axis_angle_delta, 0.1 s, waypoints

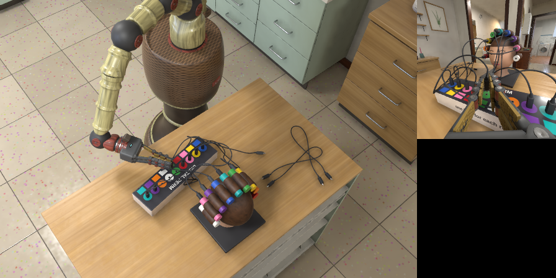R 350 -562 963, 94 31 -12, 31 -95 0, 12. Base. Camera 959 -1203 2437, -31 46 -83, 81 58 2

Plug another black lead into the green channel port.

position: 1.4 0.5 -1.2; rotation: -0.22 0.73 -0.65 0.9; gripper: 0.0
base: 0.0 0.0 0.0
